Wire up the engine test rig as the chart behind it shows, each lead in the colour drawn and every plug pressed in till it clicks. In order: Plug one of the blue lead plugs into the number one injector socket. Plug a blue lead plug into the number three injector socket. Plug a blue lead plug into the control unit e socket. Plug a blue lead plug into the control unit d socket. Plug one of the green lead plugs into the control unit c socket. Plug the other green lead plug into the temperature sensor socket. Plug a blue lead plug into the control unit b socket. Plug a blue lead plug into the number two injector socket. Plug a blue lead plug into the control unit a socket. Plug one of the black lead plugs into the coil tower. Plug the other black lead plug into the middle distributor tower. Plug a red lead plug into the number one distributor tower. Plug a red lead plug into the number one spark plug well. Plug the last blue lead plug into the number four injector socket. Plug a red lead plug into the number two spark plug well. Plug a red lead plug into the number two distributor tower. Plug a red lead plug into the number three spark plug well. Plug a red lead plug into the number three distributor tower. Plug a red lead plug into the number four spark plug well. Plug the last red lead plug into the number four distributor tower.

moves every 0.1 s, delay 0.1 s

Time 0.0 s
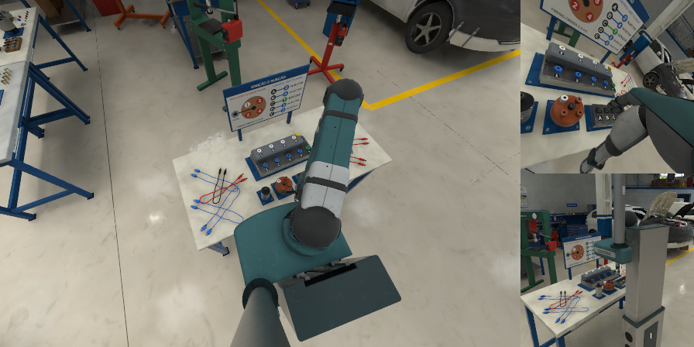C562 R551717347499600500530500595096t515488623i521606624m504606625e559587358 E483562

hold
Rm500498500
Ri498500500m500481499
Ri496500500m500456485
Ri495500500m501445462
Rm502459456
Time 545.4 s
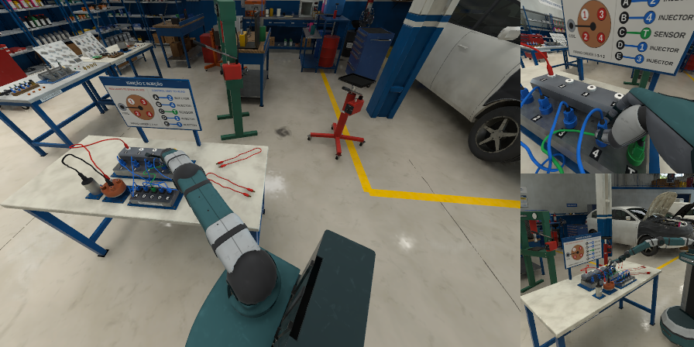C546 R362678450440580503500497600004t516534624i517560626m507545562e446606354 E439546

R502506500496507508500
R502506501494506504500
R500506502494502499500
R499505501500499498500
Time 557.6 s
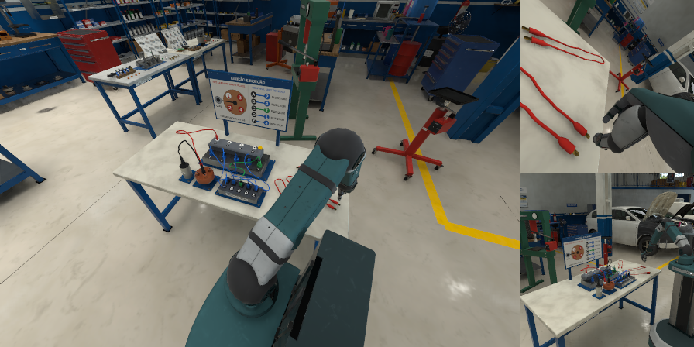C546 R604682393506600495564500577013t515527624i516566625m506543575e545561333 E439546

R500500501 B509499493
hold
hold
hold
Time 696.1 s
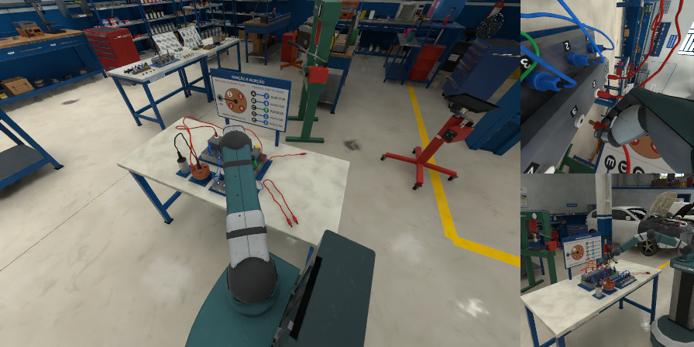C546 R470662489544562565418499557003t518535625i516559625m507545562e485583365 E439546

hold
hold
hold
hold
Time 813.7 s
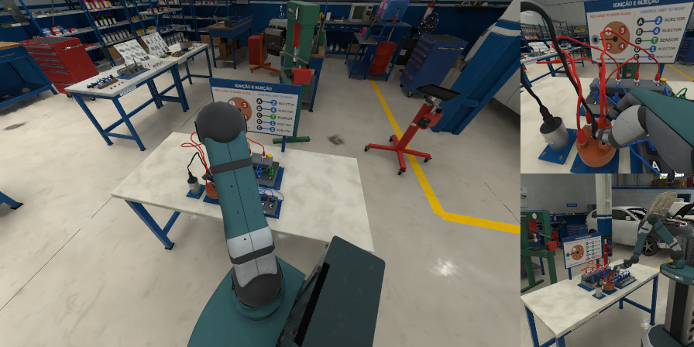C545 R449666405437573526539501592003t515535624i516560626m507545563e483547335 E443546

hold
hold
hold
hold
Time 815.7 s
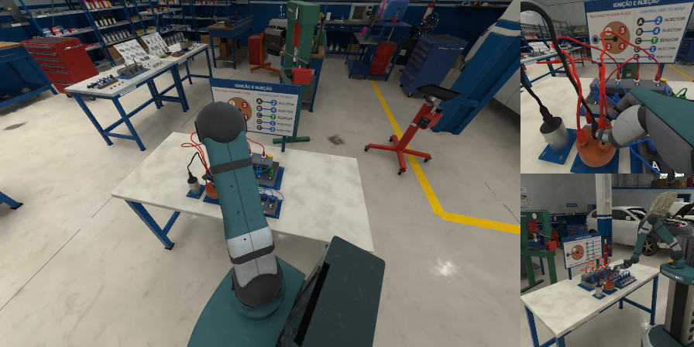C545 R449666405437573526539501592003t515535624i516560626m507545563e483547335 E443546

hold
hold
hold
hold
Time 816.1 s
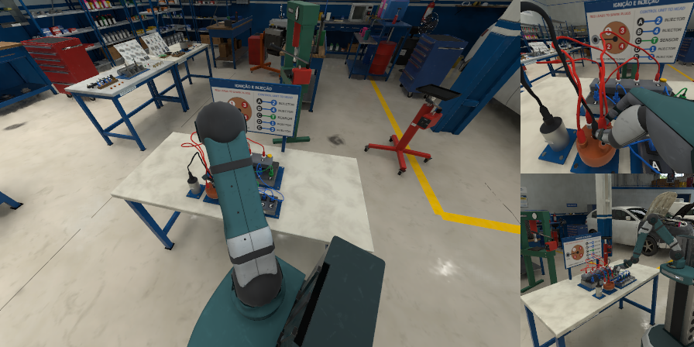C545 R449666405437573526539501592003t515535624i516560626m507545563e483547335 E443546

hold
hold
hold
hold
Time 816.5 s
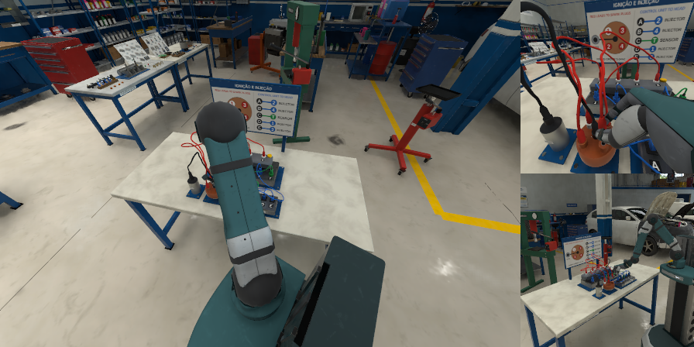C545 R449666405437573526539501592003t515535624i516560626m507545563e483547335 E443546

Rt500512497i502487496
hold
hold
hold
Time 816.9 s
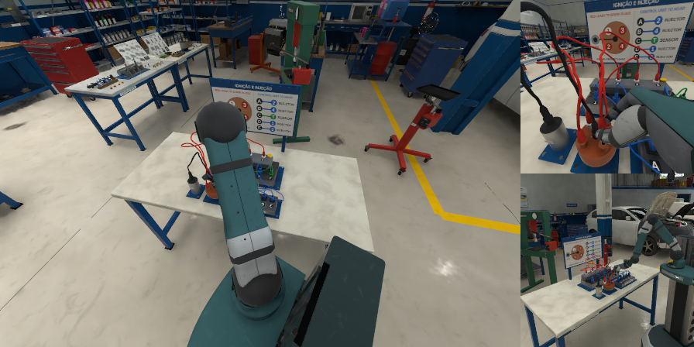C545 R449666405437573526539501592003t515535624i515560626m507545563e483547335 E443546

hold
hold
hold
hold
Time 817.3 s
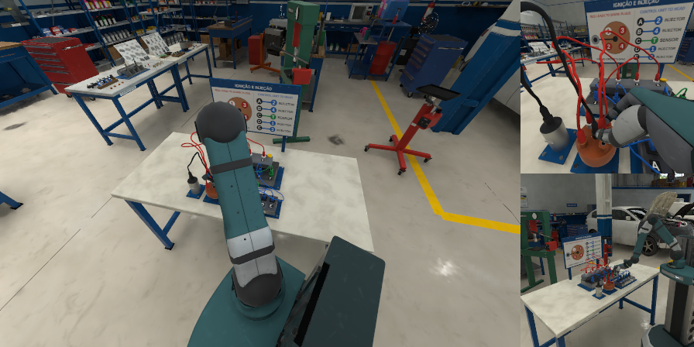C545 R449666405437573526539501592003t515535625i515560626m507545563e483547335 E443546

hold
hold
hold
hold
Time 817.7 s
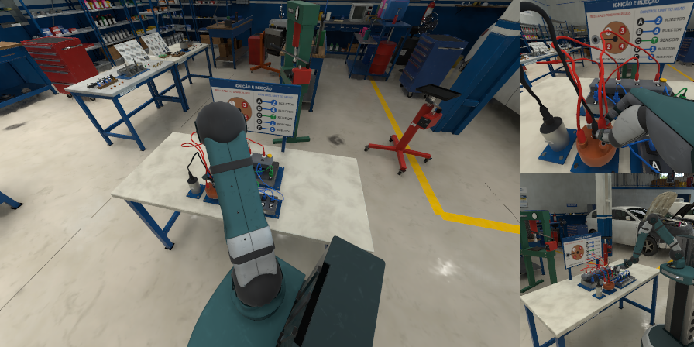C545 R449666405437573526539501592003t514535625i515560626m507545563e483547335 E443546

hold
R499507500507499501500
R499514500513498502500
R499515500510499502500t502513496i503485495
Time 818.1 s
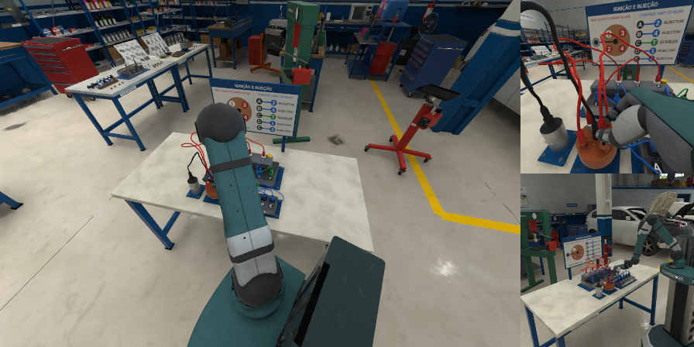C545 R448668406436570531537493592003t514535625i515560626m507545563e482551340 E443546

R499509500t502516495i503483494
R500505499t502514495i503485494
R500505499t501512496i501487496
R500506500
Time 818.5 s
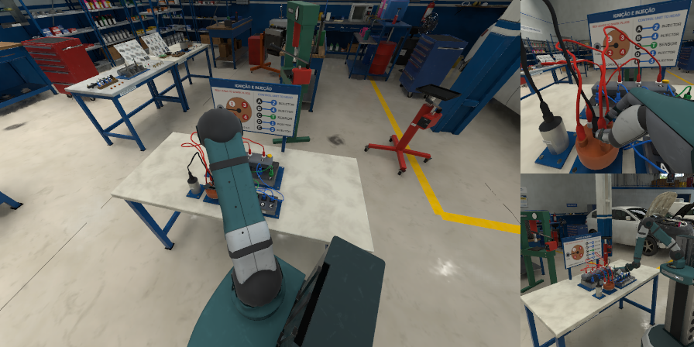C545 R448671406435568533537491592003t515534624i516559626m507545563e480554343 E443546

R500505500
R500504500
R500504500
R500505500
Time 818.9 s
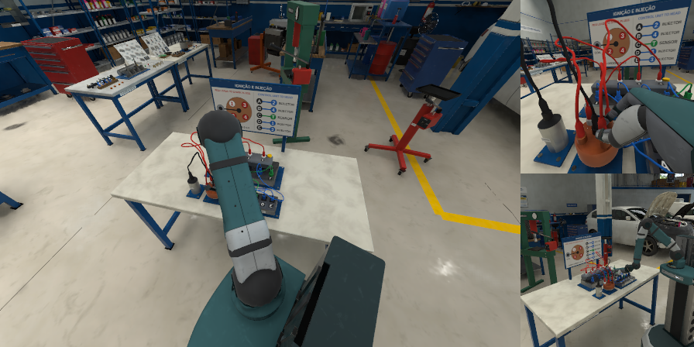C545 R448673406435568533537491592003t515535624i515560626m507545563e480556345 E443546

R500505500
R500504500t501513496i502485495
Rt501516495i503483494
Rt501518493i503480492
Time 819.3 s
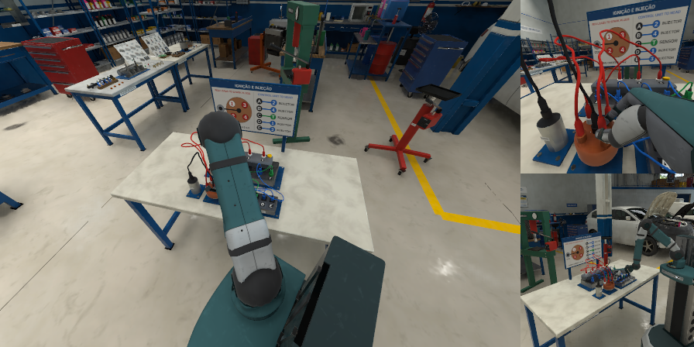C545 R448674406435568533537491592002t515535624i515560626m507545563e479557345 E443546

Rt502520492i504478491
R500502500t502526489i505473487
R501504499t503531486i506468484
R501506498
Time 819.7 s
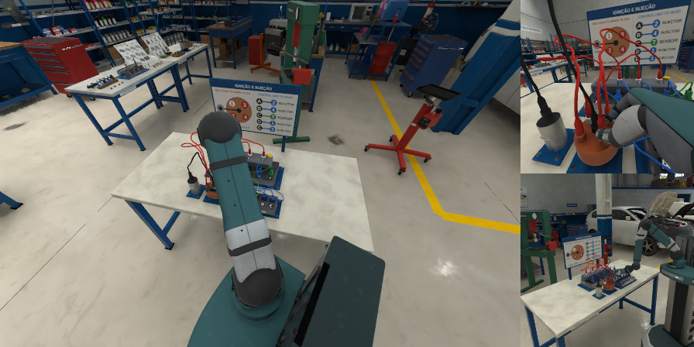C545 R448675406435568533537491592002t515535624i516559626m507545563e479557346 E443546

R501507499t503532485
R500508499
R500510499
R500511499
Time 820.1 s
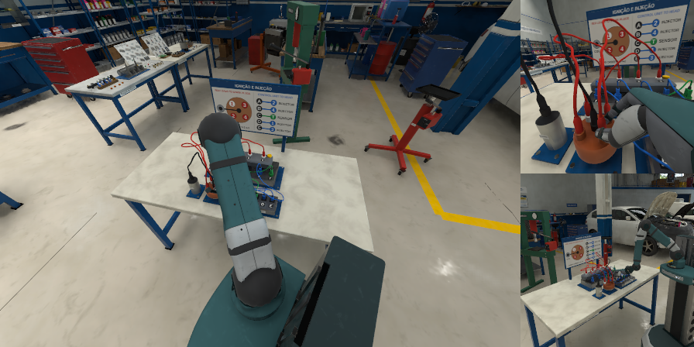C545 R448676406435568534538490592001t516536624i517559626m507545563e479559347 E443546

R500511499
R500511498
R500511499i505467483
hold
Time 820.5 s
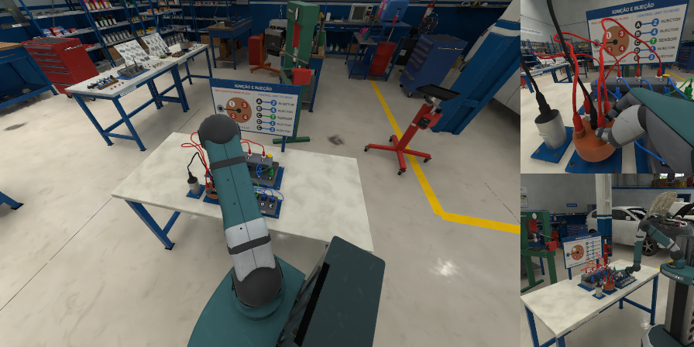C545 R448677406435567534538489592001t518536624i517560626m507545563e478560349 E443546

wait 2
R500505499499500499500t501516494i502482493
R500502499500500500500t500499500i500499500
R500501499t500498500i500502500
Rt500496500i500503500
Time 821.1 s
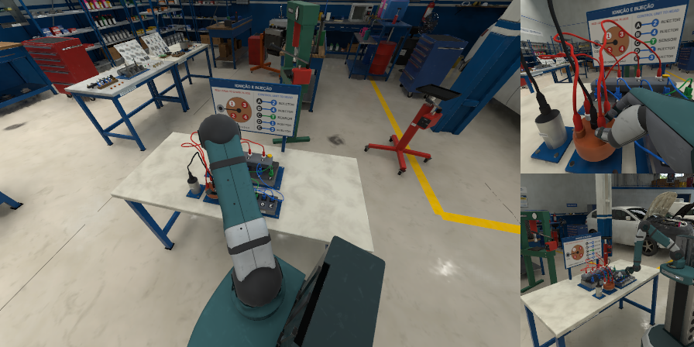C545 R448677405435567535538489592004t518535624i517562627m507545563e479560348 E443546

Rt499493500i499505499m500499503
R500500500m500499507
R502495499t498496501m499498507
R505490498500501500500i499500500m499500506
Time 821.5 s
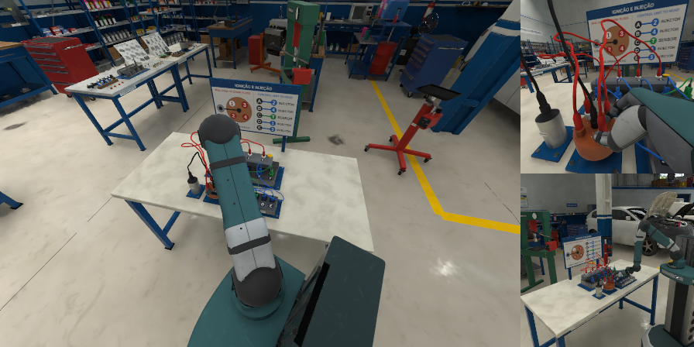C545 R449677405435567534538489592011t517529624i516566626m507544567e479560348 E443546

R506487497m499500505
R506485497500501500500m500500502
R508476495500501500500m500500502
R512466494500502500500m500500502
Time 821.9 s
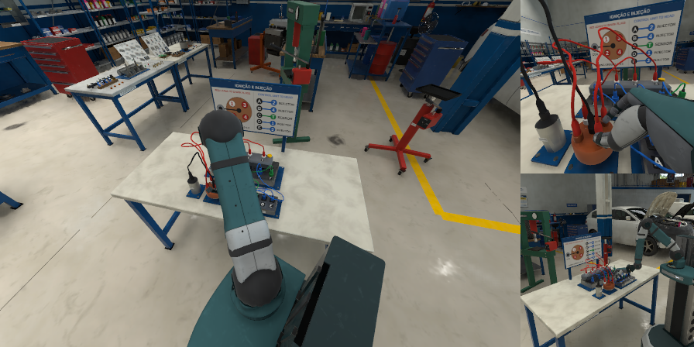C545 R451672404435568535539489592012t515528625i515566626m506543572e481556344 E443546

R518462495499504500500
R524464498499505500500
R530470502498507500500
R535476504497508500500
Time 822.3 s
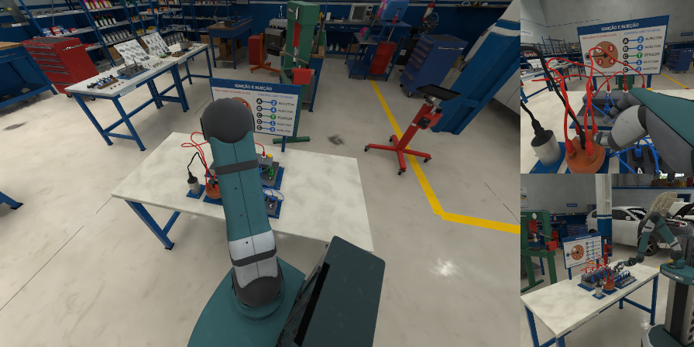C545 R461655403438568539546491588012t515528625i515566626m506543574e490541328 E443546

R537479505497509500500
R538480506497509500500
R539480506497510500500
R539480506497510500500
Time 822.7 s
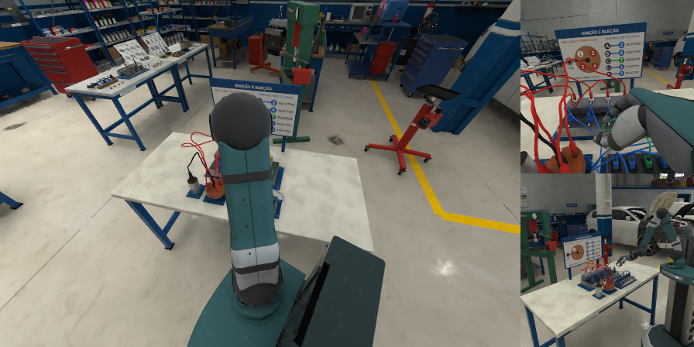C545 R474648404442569543555494583012t515528625i515566626m506543574e495537320 E443546

R541481506498510499500
R542484505498510499500
R543488503498510500500
R544491502498511500500
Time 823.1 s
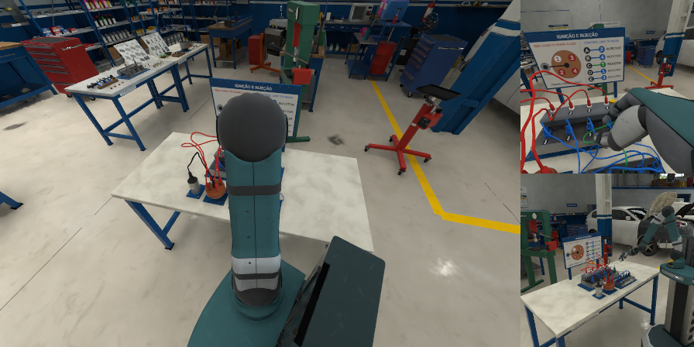C545 R492640407450571549568497574012t515528625i515566626m506543574e501533310 E443546

R545494501498511500500
R545495501499510499500
R545496500499510499500
R545495500498510500500
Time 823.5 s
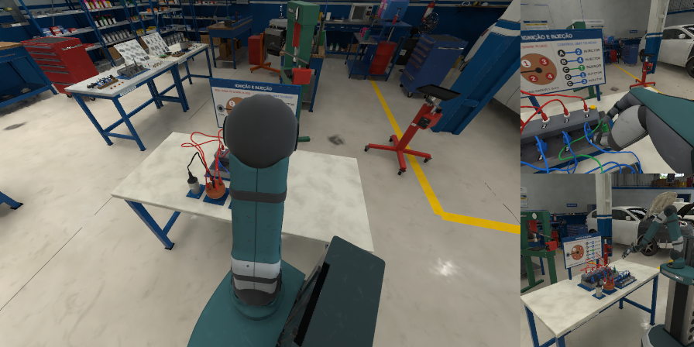C545 R507638407456572554576498565012t515528625i515566626m506543574e503532307 E443546

R545495500498511500500
R546495500499510500500
R545496498499510500500
R545497494499510500500
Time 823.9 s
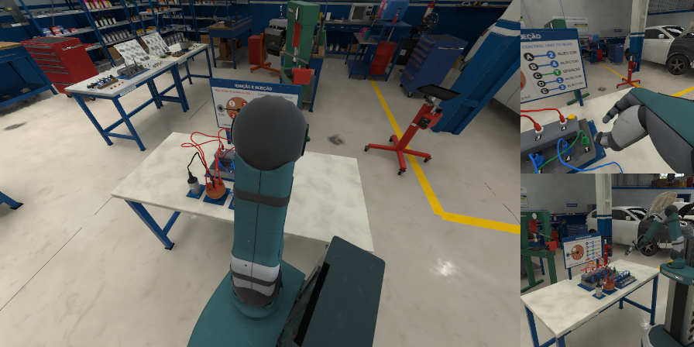C545 R527636407465573558586500551012t515528625i515566626m506543574e506532306 E443546

R544498490499510500500
R544499486500510499500
R543500484500510499500
R542500483500510500500
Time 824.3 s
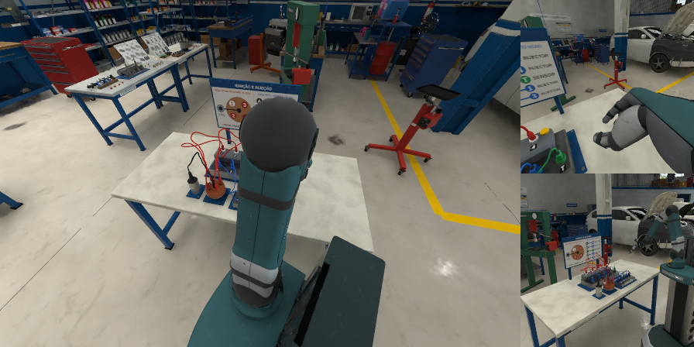C545 R545636403473573563592500539012t515528625i515566626m506543574e509532305 E443546

R542500483500511500500
R542500483500510500500
R542500483500510499500
R542500483500510499500
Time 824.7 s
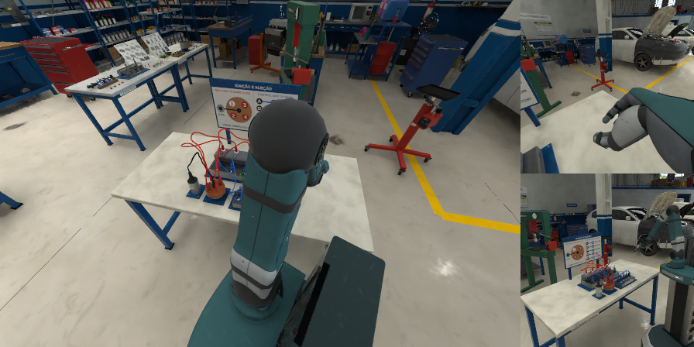C545 R561636396482573566597501525012t515528625i515566626m506543574e512532304 E443546

R542500482500510500500
R539500483500509500500
R527500489500506500500
R512500495
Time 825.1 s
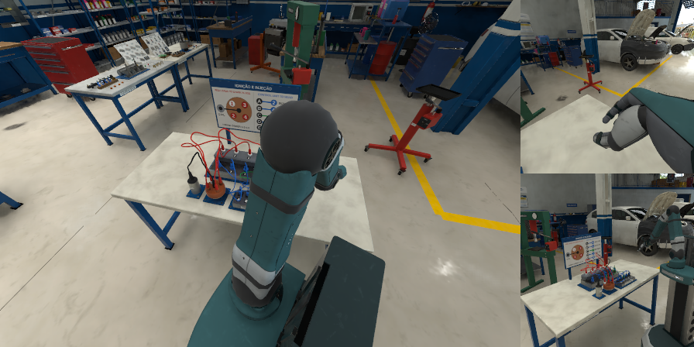C545 R575636391490573567599501514012t515528625i515566626m506543574e515533304 E443546

hold
hold
hold
hold
R492502502495493494500
